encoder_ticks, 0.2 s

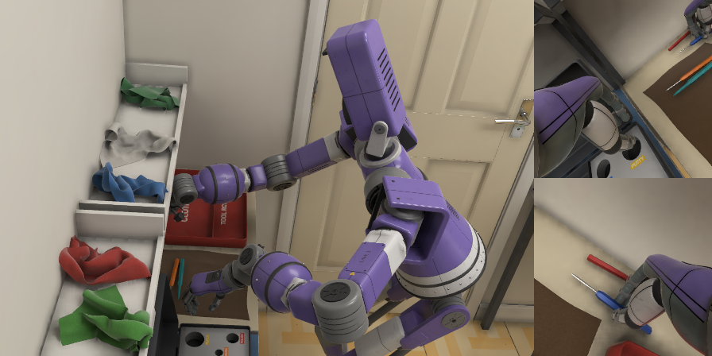R joints 76 13 -37 59 17 -60 29, 689 -131 15, 0 0 -100, 100 -3 0, 8, tips 16 33 124, 21 56 125, 4 55 125, -12 52 122. L joints 124 64 -117 125 34 -52 77, 501 206 123, 8 -1 -100, -99 13 -8, 23, tips 15 -28 124, 21 -66 126, 4 -66 125, -12 -66 122. Torso joints 375. Base. Camera 472 1266 1305, -7 -80 -59, -100 1 9
2910,2191,1626,2721,2237,1368,2377,8,16,33,124,21,56,125,4,55,125,-12,52,122,3456,2778,721,3468,2429,1457,2928,23,15,-28,124,21,-66,126,4,-66,125,-12,-66,122,375,0,0,2048

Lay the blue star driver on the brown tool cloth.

2910,2194,1628,2739,2237,1353,2380,0,16,47,120,20,49,122,5,52,124,-12,50,121,3456,2778,721,3468,2429,1457,2928,24,15,-28,124,21,-66,126,4,-66,125,-12,-66,122,375,0,0,2048
